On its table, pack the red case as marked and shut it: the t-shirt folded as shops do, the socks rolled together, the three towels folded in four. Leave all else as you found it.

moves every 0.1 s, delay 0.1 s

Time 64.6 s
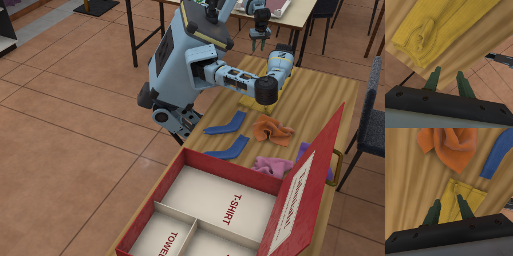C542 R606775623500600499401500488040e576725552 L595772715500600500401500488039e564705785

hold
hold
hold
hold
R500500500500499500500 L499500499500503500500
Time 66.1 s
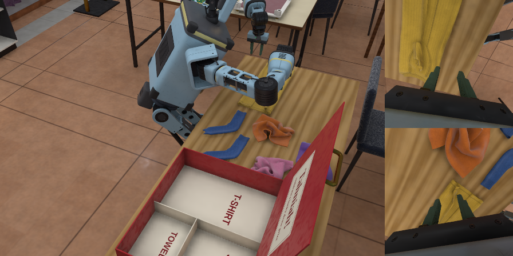C542 R607776623500600499407499464040e576726552 L591774707502600501408502539042e569706780

R501503500500492500503 L494503486500516500500e507501488
R501504500500492500500 L493504485500516500500
R500504500500492500500 L493504484500517500500
R500503499500492500500 L492504483500517499500
R500503499500493500500 L492505482500517499500
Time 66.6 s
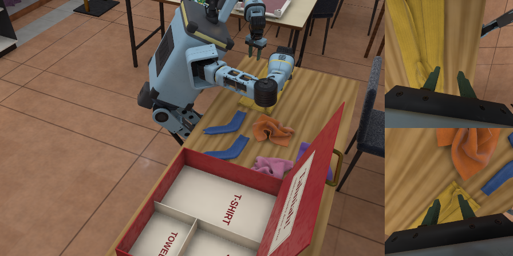C542 R607777622500600500413500451043e575727551 L588775698502600500425502566042e573707773

R500504500500493500500 L492505482500516500500
R500505500500492500500 L492506481500516500500
R500505500500492500500 L492506480500517499500
R500505500500493500500 L492506480500517499500e507501481
R500506500500493500500 L492506480500516500500e506500481
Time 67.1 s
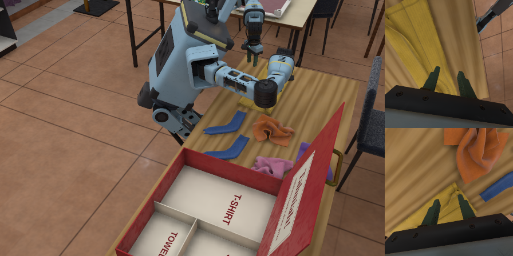C542 R607780622500600500421499439043e575728551 L583779688504600500450502587042e578709764

R501506500500492499500e500500500 L492507480500516500500
R500506499501492500500 L491507479500517499500
R500505499501493500500 L491507480500516499500
R500504500500496500500 L495504487500509500500e507516490
Le506523499
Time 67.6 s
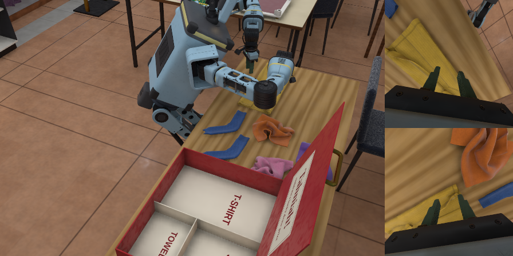C542 R607783622500600500430500428043e575729551 L579782677505600499478502598042e581711753

L501501501499500500500e505526504
L500501501e504528504
L500499499e503525501
R500504500500497500500 L497504491500506500500e504520492
R500508500500494500500 L493508482500513500500
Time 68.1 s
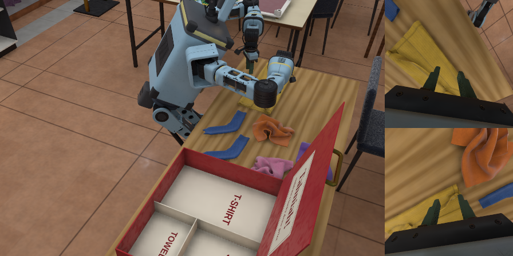C542 R607783622500600500431500428043e575728551 L579783676504600498480502598042e584725754

R500506499500492500500 L491507478501517499500
R500506499500492500500 L491508477501517499500
R499510501500493500500 L491511477500517499500
R498512502500493500500 L491513476500517499500
R496518502500494500500 L491518473500516500500
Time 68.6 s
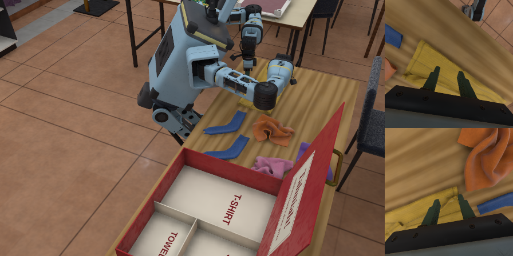C542 R607788622500600500442500419043e576731551 L575788663505600498512501599042e586729741

R493524503501495500500 L491524470500516500500
R491529505501494500500 L491529467501517499500
R490531506500494499500 L491530467501516499500
R492526505500496499500e503507504 L493525473500513500500
R495517503500497500500e502504502 L495517481499509500500e495515483
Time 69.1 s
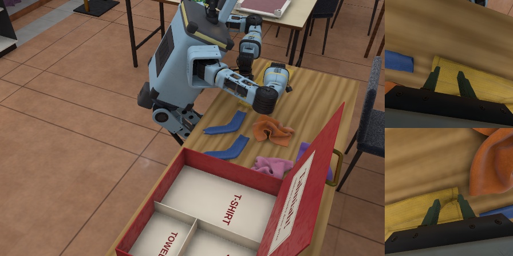C542 R603802625500600500451500413043e576737552 L570802646504600499542499591042e586737723

R498508502 L497509491e497512492
L499503497500501500500e499506498
hold
hold
R500501500 L500500501
R499505501 L501504503
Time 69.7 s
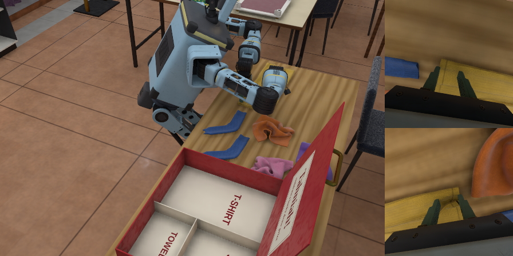C542 R602806625500600500453500412043e577738552 L569806643504600498547500588042e584742718

R499509501 L503509504
R499511501 L502511503
R499511500 L501510502
R500508500 L501507500
R500504500 L500504500
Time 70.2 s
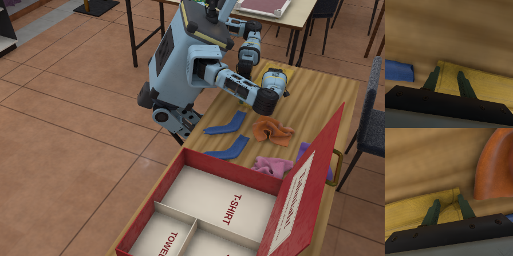C542 R601810626500600500453500412043e577741553 L570810644504600498547500588042e584744719

R500503500 L500503500
L500503500
hold
hold
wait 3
R500502500500500500496 L500503500500500500496
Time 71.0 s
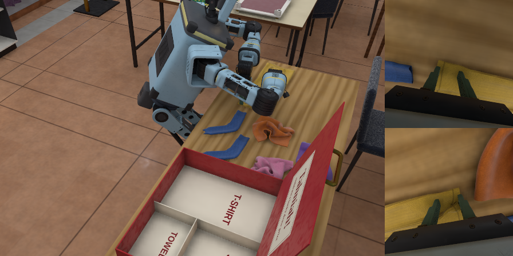C542 R602811626500600500453500412043e577741553 L570811644505600498547500588042e584744719

hold
R500503500
R500503500500500500497
L501502500
hold
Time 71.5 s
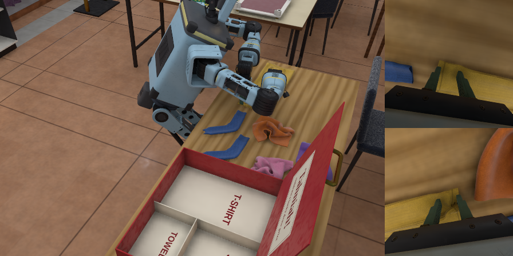C542 R602811626500600500453500412036e577741553 L570811644505600498547500588039e584744719

R500502500501500500497 L500503500500500500495
hold
R500503499500500501497 L501502501500500500497
hold
R500502500500500500497 L500503500501500500497
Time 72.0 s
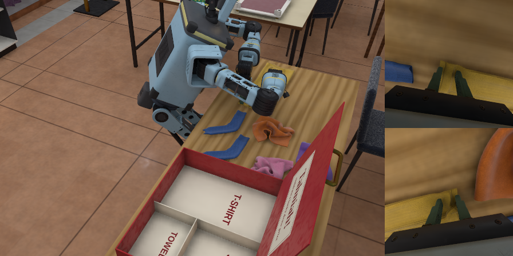C542 R602811626500600500453500412031e577741553 L570811644505600497547500588031e584744719

L500503500
R500503499500500500497 L500503500500500500497
hold
R500502500500501500496 L501503501500500500496
hold
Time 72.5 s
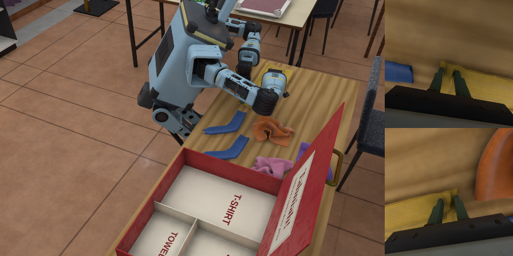C542 R602811626500600500453500412023e577741553 L570811644505600497547500588023e584744719

R500503499500500501500
hold
R500503500500500500494 L500502500501500500494
hold
R499503499 L501503500
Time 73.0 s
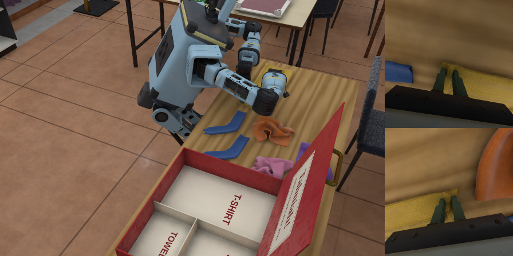C542 R602811626501600500453500412017e577741553 L570811644505600498547500588017e584744719

hold
R499502499500500501494 L500503501500500500494
hold
R500503499
hold
R500503500500500500496 L501503500500500500495
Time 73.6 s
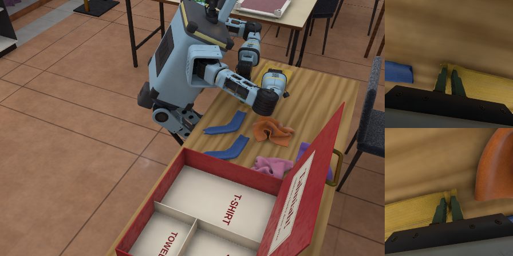C542 R602811626500600500453500412012e577741553 L570811644505600497547500588013e584744719

hold
L501503501
hold
R499503499500500501495 L501503501501500500495
R499503499500500501495 L501503501501500500495
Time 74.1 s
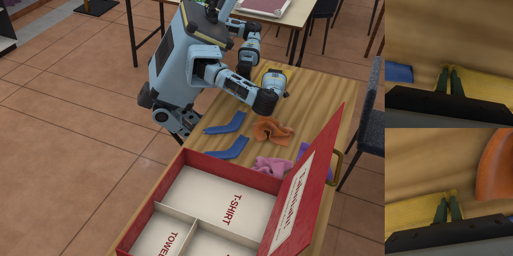C542 R602811626500600500453501412008e577741553 L570811644505600497547500588007e584744719

hold
L500502500
hold
L500503500
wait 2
R500497500 L501497501
R500490501499500500500 L501490502
R502481503 L502482503
